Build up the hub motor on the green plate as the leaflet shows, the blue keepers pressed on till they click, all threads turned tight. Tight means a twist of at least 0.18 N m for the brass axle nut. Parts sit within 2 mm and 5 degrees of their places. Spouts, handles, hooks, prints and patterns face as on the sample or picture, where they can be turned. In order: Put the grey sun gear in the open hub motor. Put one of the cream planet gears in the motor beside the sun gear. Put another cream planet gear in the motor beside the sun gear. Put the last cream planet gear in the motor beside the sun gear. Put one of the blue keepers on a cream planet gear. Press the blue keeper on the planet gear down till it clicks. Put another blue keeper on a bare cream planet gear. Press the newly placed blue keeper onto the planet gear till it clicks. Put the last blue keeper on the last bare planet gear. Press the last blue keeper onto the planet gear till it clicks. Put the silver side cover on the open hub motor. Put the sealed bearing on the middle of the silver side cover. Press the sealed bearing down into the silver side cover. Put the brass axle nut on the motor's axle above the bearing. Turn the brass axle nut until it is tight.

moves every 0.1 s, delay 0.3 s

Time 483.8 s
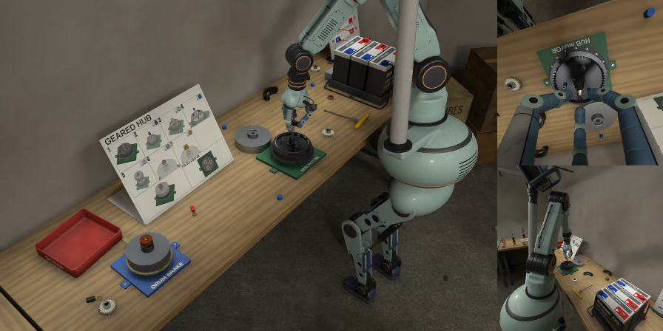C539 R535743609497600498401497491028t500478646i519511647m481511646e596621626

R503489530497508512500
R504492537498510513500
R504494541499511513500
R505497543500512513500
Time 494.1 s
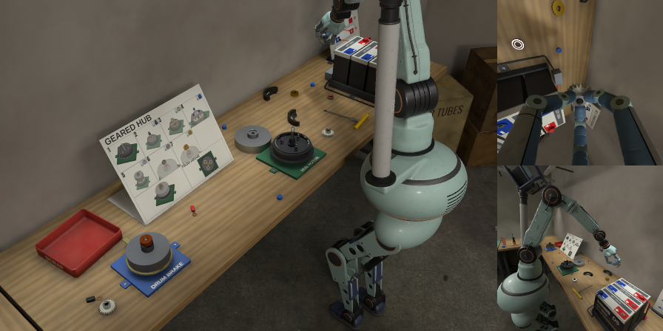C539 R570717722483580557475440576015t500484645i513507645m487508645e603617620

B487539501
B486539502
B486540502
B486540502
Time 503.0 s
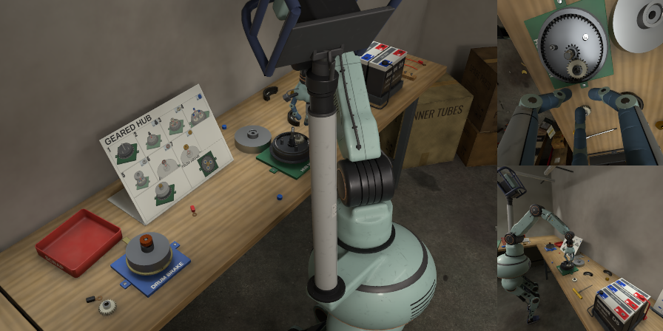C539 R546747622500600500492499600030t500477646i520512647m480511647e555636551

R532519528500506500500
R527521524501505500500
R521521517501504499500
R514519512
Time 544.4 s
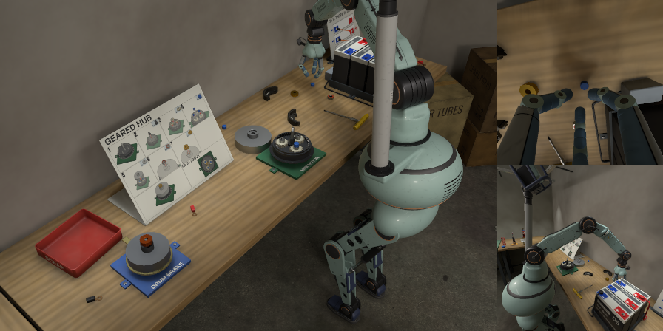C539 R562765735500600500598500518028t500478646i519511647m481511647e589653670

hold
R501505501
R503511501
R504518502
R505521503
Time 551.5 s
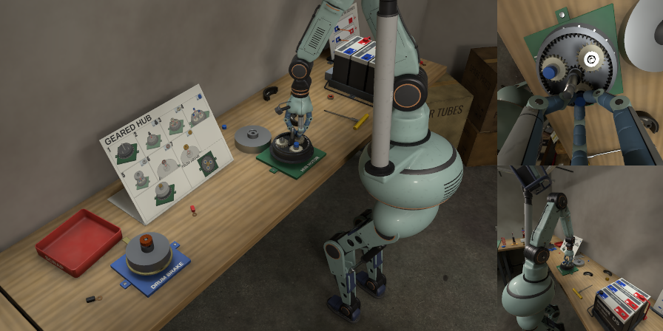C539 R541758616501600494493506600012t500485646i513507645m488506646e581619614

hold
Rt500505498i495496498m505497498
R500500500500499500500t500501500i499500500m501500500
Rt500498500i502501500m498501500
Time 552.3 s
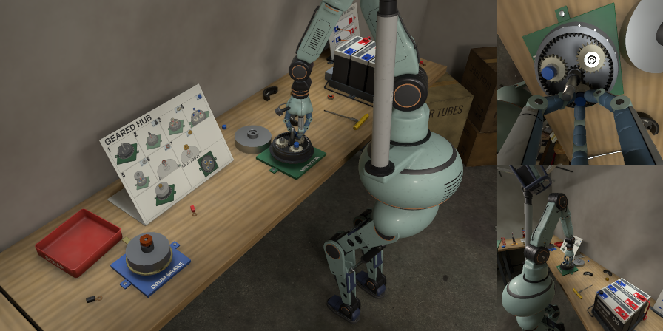C539 R541759616501600494492506600016t500484646i515508646m487507646e580620614

Rt500498501i502501501m497502500
R500499500
R500496500i501501501
R500493500501500500500t500499500
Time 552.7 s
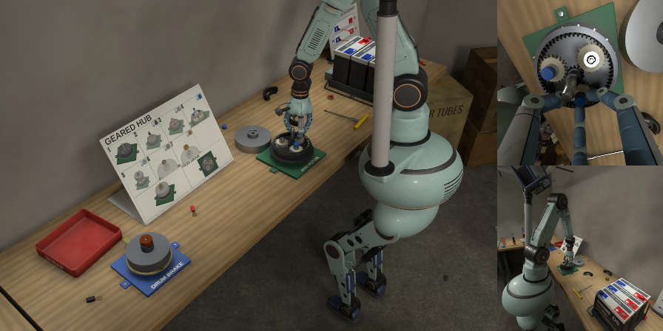C539 R541759616501600494493506600023t500480646i518509646m483509646e580620614

R501491499504500500500m500501500
R500491499506500501500t500505500i495498500m504499500
R500493499t500505500
R500495499i495498500
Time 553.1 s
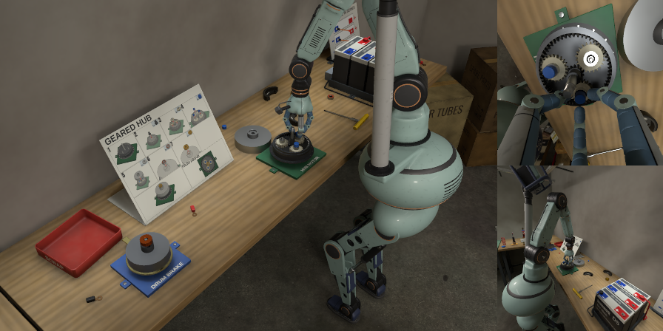C539 R541757616501600496493504600027t500479646i519510647m481510646e581619614

R500498500t500505500i495497500m503498500
Ri495497500m503498500
Rt500505500i495497499m503498500
R500501500t500505500i495497499m503498500
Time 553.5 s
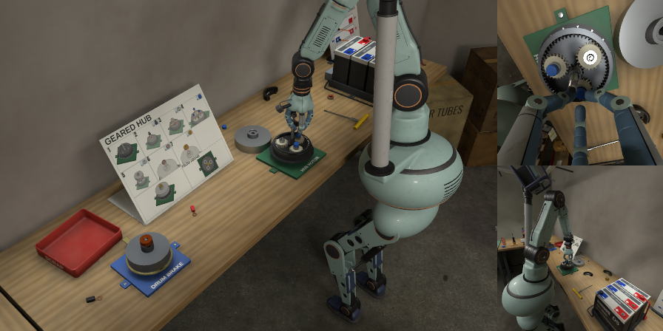C539 R541754615500600500493500600019t500483646i515509647m485509646e584617612

R500502500t500505500i495497500m503498500
R500503500t500505500m504498500
R500504500t500505500i496498500m504498500
R500505500t500505500i497498500m504498500
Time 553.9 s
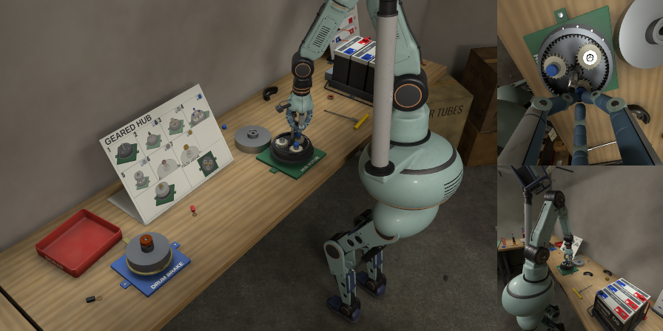C539 R541754616500600500493500600007t500489647i508505646m488507646e584617612

R501506500m504497500
R501507500t500502499m504497500
R501509500t500503498i499498499m502499499
R501511500t500509495i492495495m508495495
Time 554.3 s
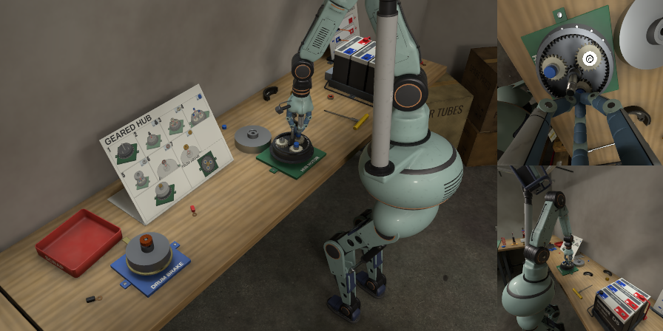C539 R541756616500600500493500600000t500493647i506504647m491505647e583618612

R501511499
Rt500509496
hold
hold
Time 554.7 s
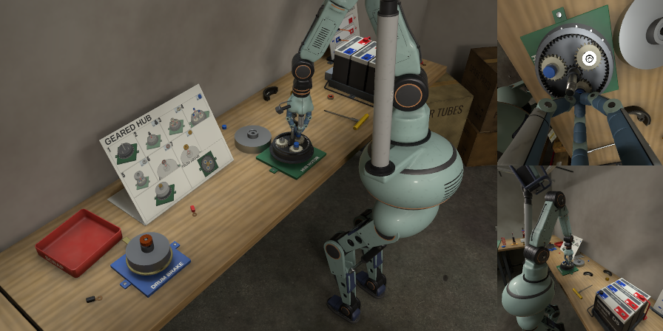C539 R541756616499600500493500600000t500492648i506504646m492505647e583618612

R501504500
R501497500m508495496
R501484500t500503497i498498498m503498497
R499471501t500492499i507503499m494503499
R495468503500500503500t500485499i513506500m489506500
R489471506501500507500t500486500m489506501
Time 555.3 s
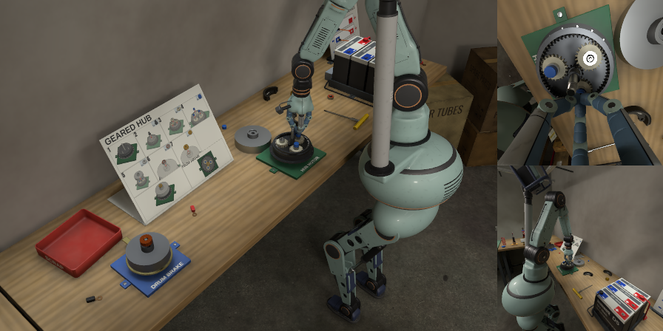C539 R541756616500600500493500600000t500494647i505504646m492505646e584618612

R482478511501500511500i509505501
R475485515502500515500
R470492519504500516500
R466497521505500516500
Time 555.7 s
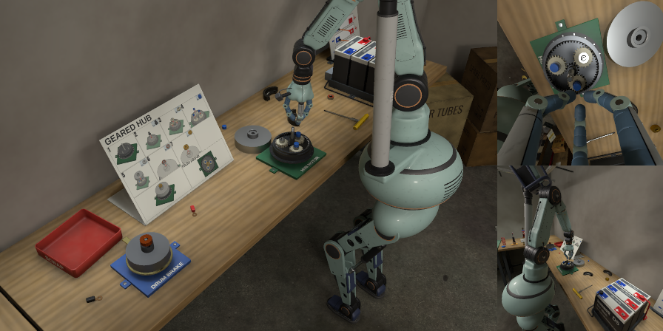C539 R539743617495600500493499600020t500481646i515509646m484509646e595613609

R463502521505500514500
R461505523505500512500
R459509524505499508500
R457512525504499504500
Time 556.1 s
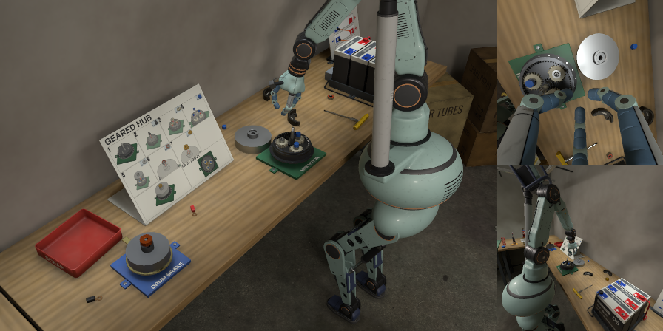C539 R525738624472596505494494600028t500478646i519511647m481511647e597612610

R457514525501499500500
R458516525500498496500
R460518524498498493500
R461519523497499490500
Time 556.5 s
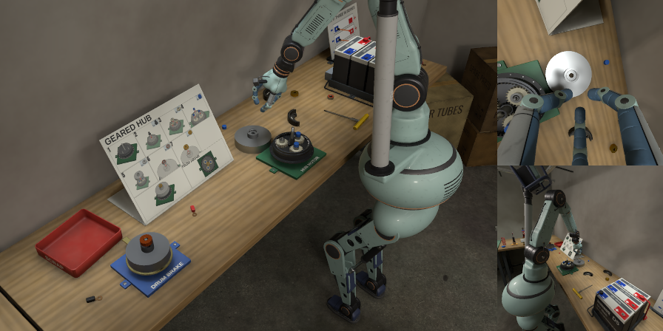C539 R509740633461592510494487599028t500478646i519511647m481511647e584618615

R463521522496499487500
R465522520496499486500
R469523517497500486500
R473523515497500487500
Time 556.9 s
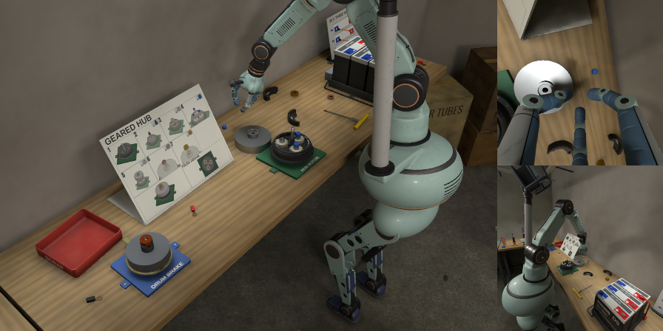C539 R489749644471595507491490599028t500478646i519511647m481511647e567630622

R480522511498500490500
R487520508499500493500
R493515504500500496500
R497509501
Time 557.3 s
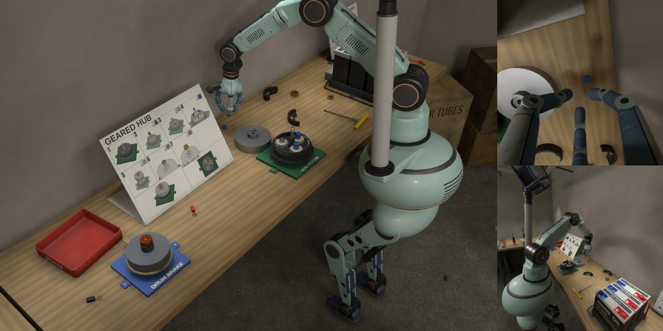C539 R476757651490600502489497599028t500478646i519511647m481511647e550651628

R499505500
hold
hold
hold
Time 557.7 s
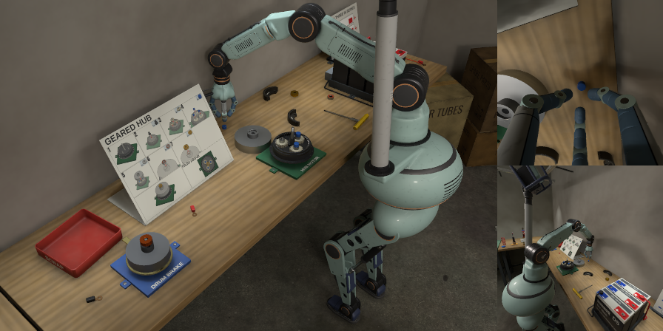C539 R471766653500600500488500599028t500478646i519511647m481511647e544662629

hold
R500505500500499500500
R500510501500497500500
R500516502500494500500
R500519502500493500500
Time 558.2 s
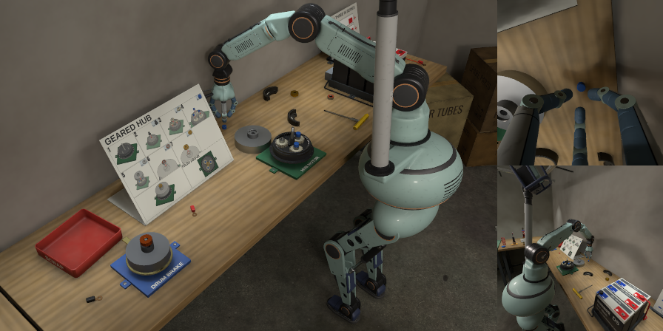C539 R471766653500600500488500599028t500478646i519511647m481511647e544662629

R501518501500495500500
R501516500t500504500i496498500m504498500
R500511500
R500508500t500504500i496497500m504498500
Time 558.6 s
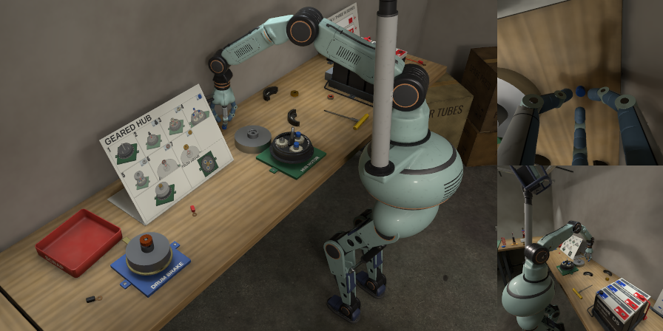C539 R471772654500600500481500598028t500478646i519511647m481511647e542666630

Rt500504500i496497500m504497500
Rt500501500i499499500m502499500
Rt500505498i493496497m507496497
Rt500509496i488493494m511494494
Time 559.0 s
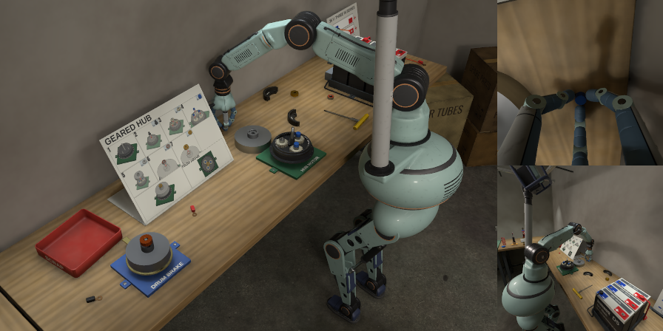C539 R471777654500600500479500598020t500482646i516509646m484509647e541669630

Rt500510496i486492493m513493493
Rt500509496
R500500500t500509496i488493493m511494494
R500495500
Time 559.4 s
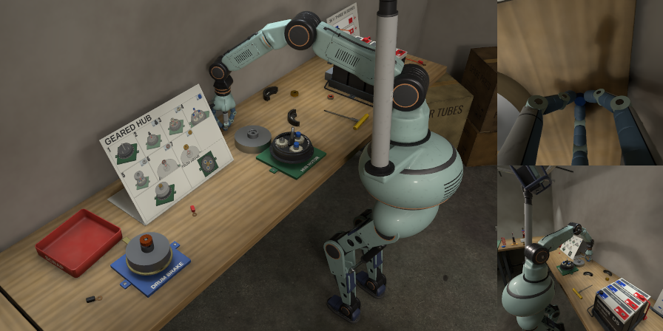C539 R471778654500600500479500598014t500485646i513507646m488507646e541669630

R501488500
R505479496500500503500
R509473492501499507500
R517470486502498511500
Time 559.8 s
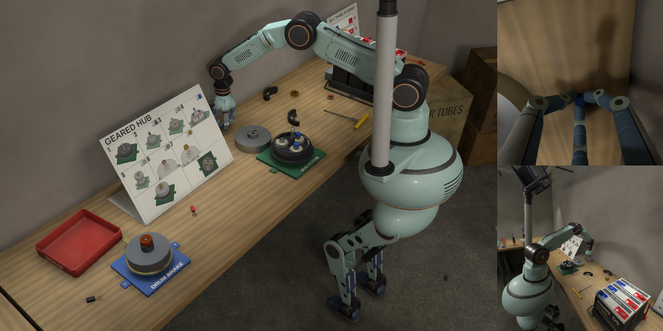C539 R471777654500600500479500598013t500485646i513507646m488506645e541669630

R524472480502498513500
R528474476503498514500
R530476475504497514500
R533478473504497512500
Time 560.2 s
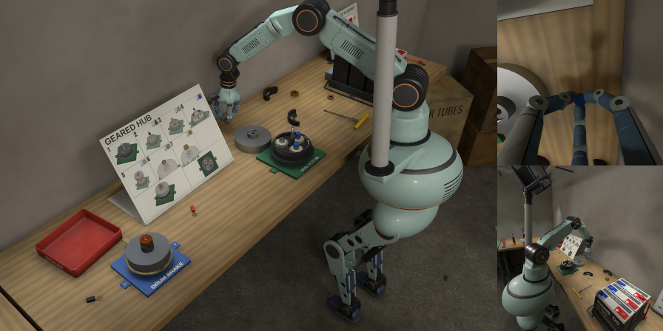C539 R476766651490599502478496597013t500485646i513507646m488506645e548653628

R535479471503497509500
R536481469502496504500
R537483468500496501500
R536485469498496497500
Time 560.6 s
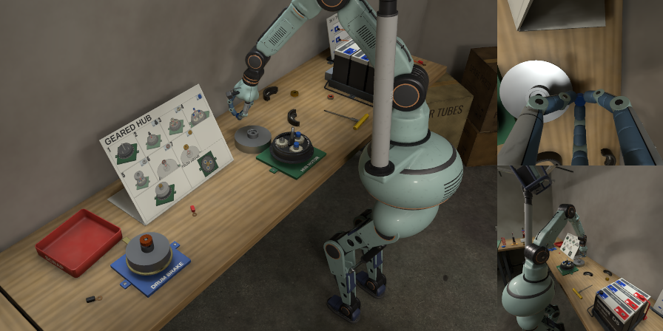C539 R489755640469595506476486596013t500485646i513507646m488506645e564632622

R535486470497495492500i489492493
R533489471496495488500
R531492472496495485500
R527495476497495484500
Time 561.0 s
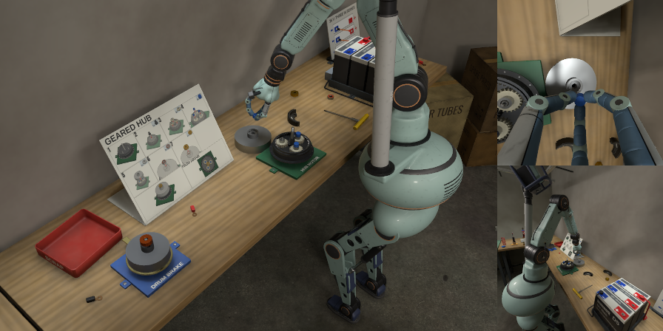C539 R503748629464593506472484595013t500485646i513507646m488506645e578621615

R523499480498496485500
R517502484500497487500
R512505488501498489500
R507507493500499493500
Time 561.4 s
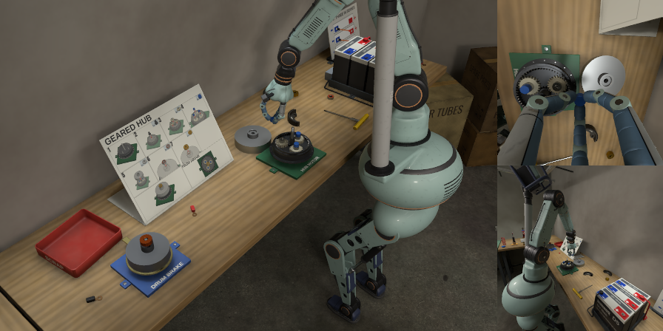C539 R520744616484599500462494592013t500485646i513507646m488506645e585616610

R503507496500499496500
R501504499
hold
hold
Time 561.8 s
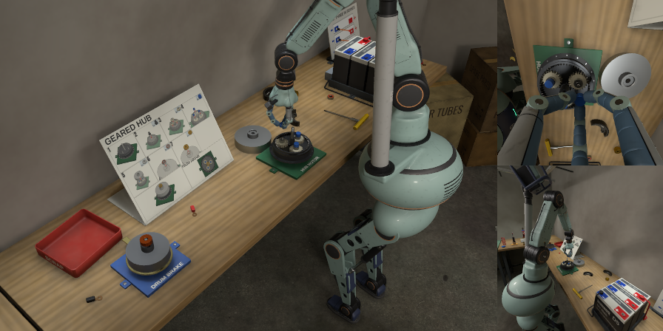C539 R526746610498600500458499591013t500485646i513507646m488506645e583617609

hold
hold
R500505500499500500500
R500511500
R500517500498500501500
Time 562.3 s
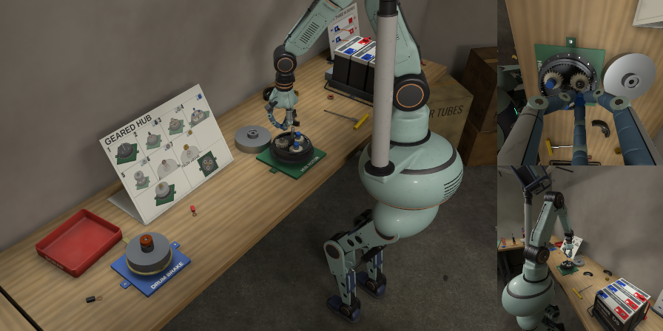C539 R526747610500600500458500591013t500485646i513507646m488506645e582618609

R500519500498500501500
R501516501
R500512500499500500500t500510495i489492494m510495495
R500509500
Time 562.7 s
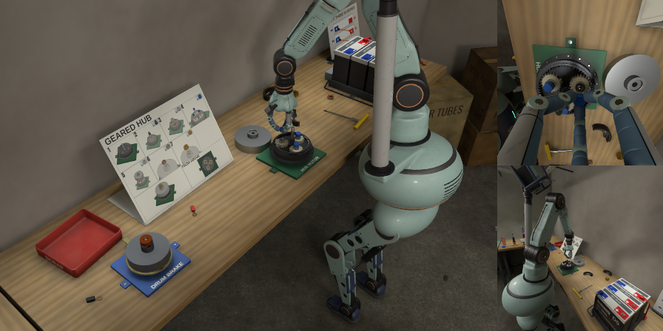C539 R526751610500600498458501591013t500485646i513507645m488506645e578620610

R500506500
R500505500
R500505500
hold
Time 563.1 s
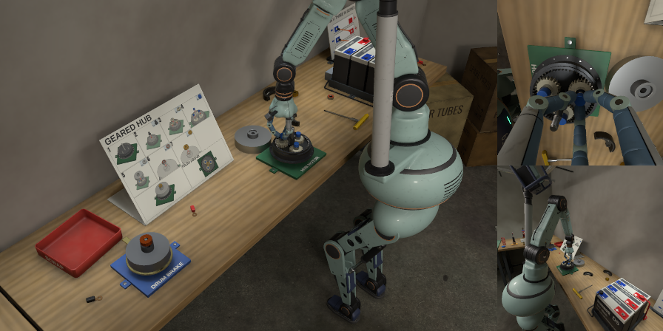C539 R526756610500600497458503591013t500485646i513507646m488507645e574622611

hold
hold
Rt500507497i491493495m507496497
R500500500500499500500t500502499i497498499m502498499
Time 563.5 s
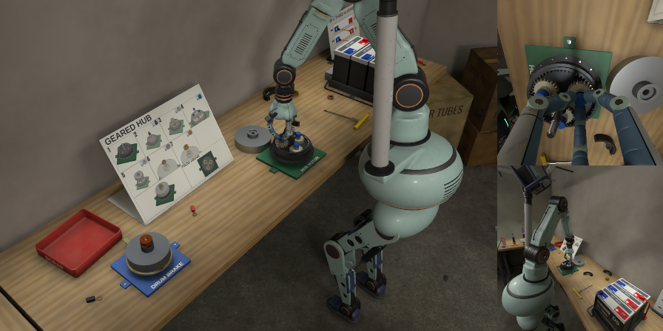C539 R526759610500600497458503591013t500485646i513507646m488507645e573623611

Rt500499500i501501500m499500500
R500501500500501500500t500497500i503502500m498502500
Rt500496500i504502500m497503500
R500500500
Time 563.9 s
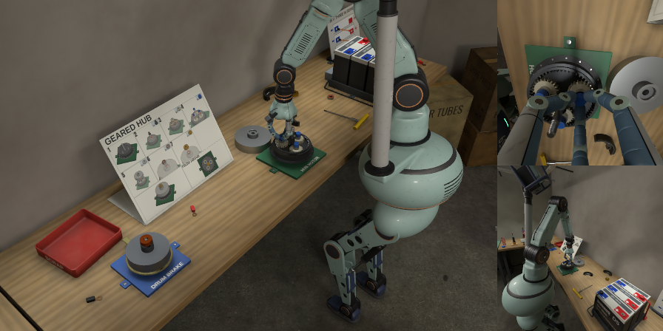C539 R526759610500600497458503591013t500485646i513507646m488507646e573623611

Rm497502500
Rt500498500i502501500m497501500
hold
R500497500i501501500m498501500
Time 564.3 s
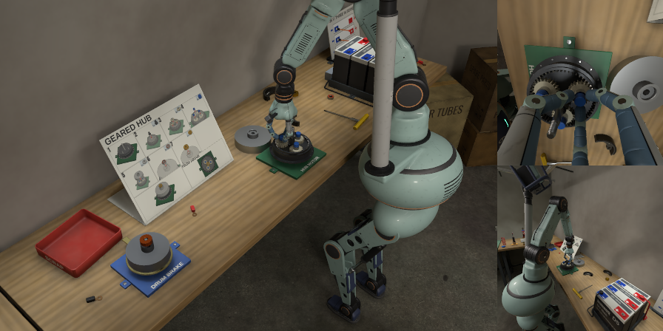C539 R526759610500600497458503591021t500481646i517509646m485509646e573623611

R500494500t500499501m498501501
R500492500502500500500
R500491500503500500500t500504500i496498500m503498500
R500492500t500505500m504498500
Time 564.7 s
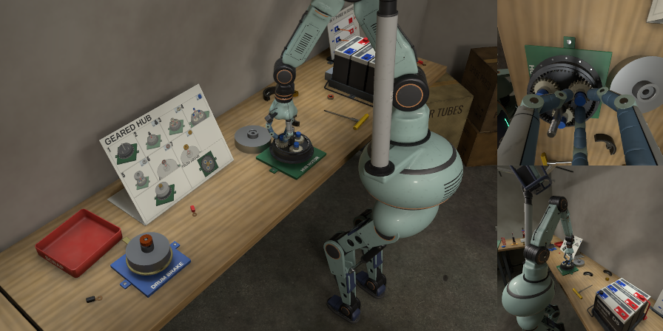C539 R526758610500600497458503591026t500479646i519510646m482510646e573623611

R501496499t500505500m504497500
R501499499500500499500t500505500i496498500m504498500
Rt500505500i496498500m504498500
Rt500505500i496498500m504498500
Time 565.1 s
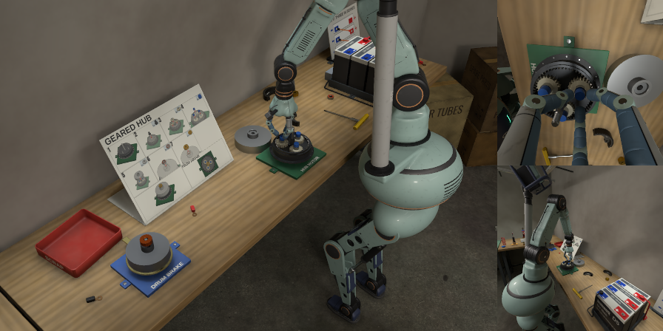C539 R526755610499600499458500591023t500481646i517510646m482510646e576621610

R500501500t500505500i496498500m504497500
R500502500t500505500i496498500m504497500
R500503500t500505500i496498500m504497500
R500504500t500505500i496497500m505498500
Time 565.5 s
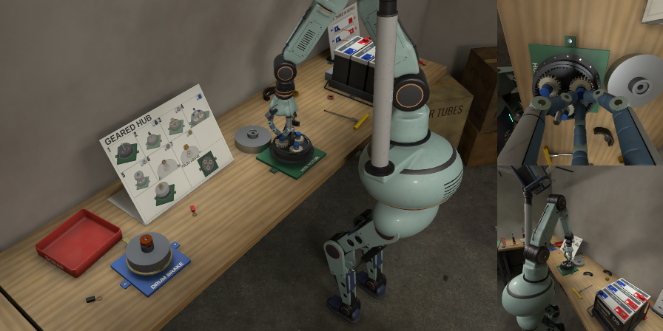C539 R527754610500600500458500591011t500488647i512507646m488507647e576621610

R500505500i496497500m505498500
R500506500t500501499i496497500m505497499
R501507500t500507496i493495495m509495494
R501509500m509495494
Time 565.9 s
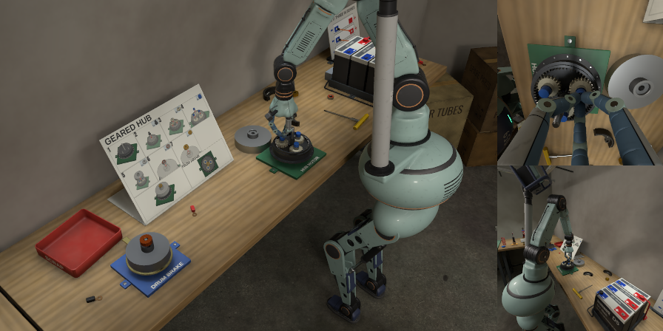C539 R527755610500600500458501591002t500493647i508505647m491505647e575621610

R501511500
Ri495496497
hold
hold
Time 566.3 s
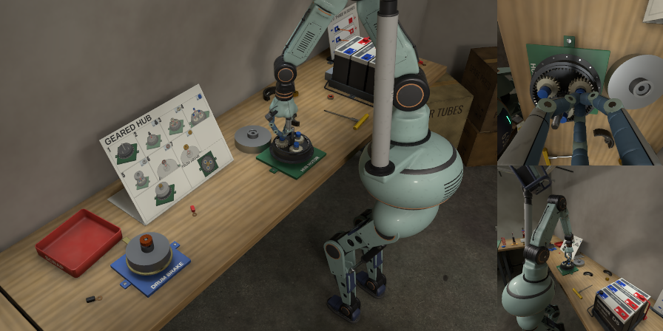C539 R527756610500600500458500591000t500493647i506504646m492504648e575622610

R500504501
R500496501t500506497m508494495
R499486501t500498499i502500499m501498497
R496477503t500483501i514507501m487507500
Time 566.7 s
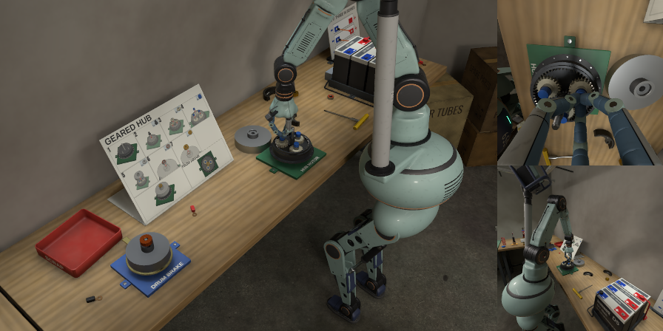C539 R527756610500600499458500591000t500493647i506504645m492505647e575622610

R489476509500502500500t500478500i522512501m479512500
R479481516500504500500t500477500i520512501m479512501
R469489525500505500500
R463497530500506500500
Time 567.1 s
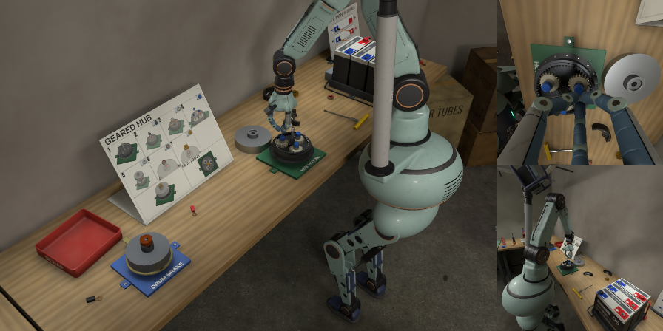C539 R525749611500600500458500591013t500485647i513507646m488507646e579620610

R463505530501505500500
R466512528501504500500
R474517522500503500500
R482519514500502501500
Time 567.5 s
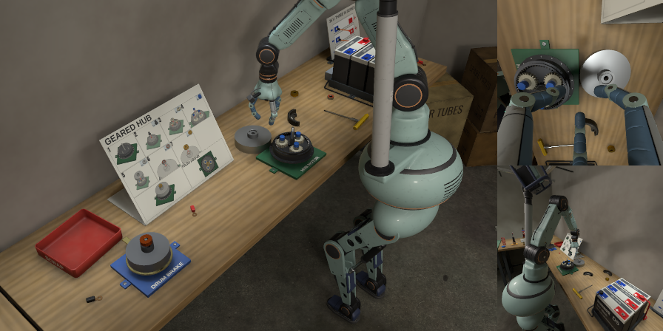C539 R513745620500600499465501594050t500467646i528516646m471516646e575622613

R491516507
R497510503501501501500
R499505501
hold
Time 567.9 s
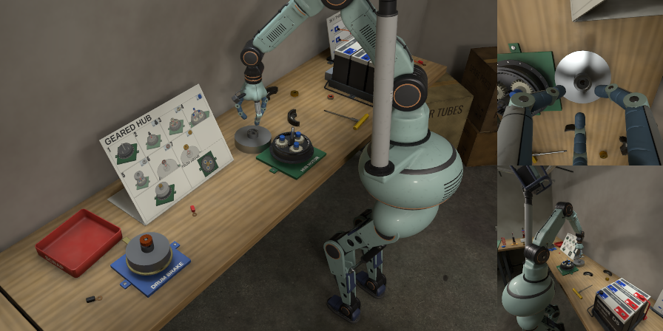C539 R501751630501600499469501595051t500466646i529517646m470517646e564631618

hold
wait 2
R500506499
R500514499
R500522500
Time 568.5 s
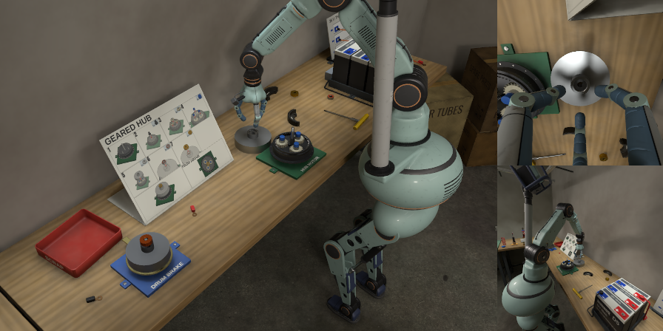C539 R500754630500600500470500596052t500466646i529517646m470517646e562633618

R501527500500499499500
R501524500
R500519500t500505500i496497500m505497500
R500513500t500502499i497498499m503498499
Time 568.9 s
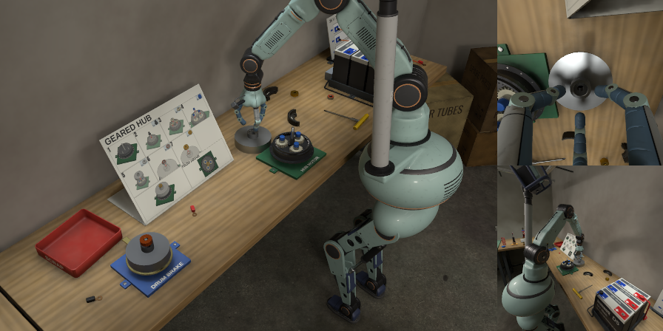C539 R500760630500600500470500595052t500466646i529517646m470517646e559636619

R500508500t500512496i484491494m516491494
R500504500t500504500i497498500m504498500
Ri503502502m498501502
Rt500505499i492496498m509496498
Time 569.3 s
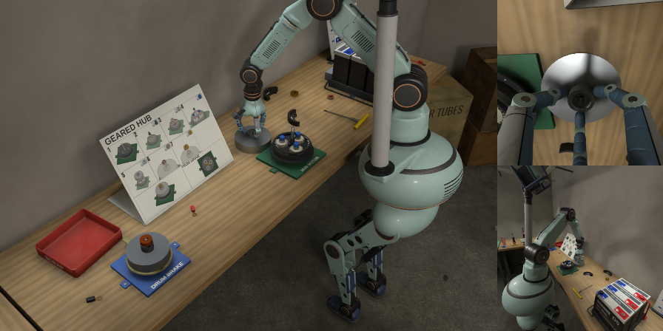C539 R500768630501600500469500595047t500469646i528516646m472516646e555640620

Rt500518492i476486487m524486487
Rt500527485i464480475m535480475
Ri467481477
Rm533481477
